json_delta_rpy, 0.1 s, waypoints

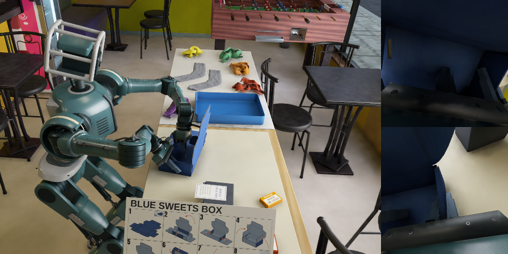R 443 -69 40, 69 -8 -72, -12 -99 -1, 10. L 447 42 28, 5 -36 -93, -12 -93 36, 0. Base. Camera 626 -1171 964, -10 84 -54, 99 14 3

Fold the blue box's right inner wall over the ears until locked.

{"right": {"position": {"x": 3.0, "y": -4.0, "z": -13.0}, "rotation": {"roll": -0.2, "pitch": -0.9, "yaw": 0.5}, "grip": 0.00}, "left": {"position": {"x": 6.8, "y": 20.1, "z": 57.9}, "rotation": {"roll": 1.1, "pitch": 0.6, "yaw": 0.2}, "grip": 0.04}, "base": {"forward": 0.0, "left": 0.3, "turn_left": 0.1}}
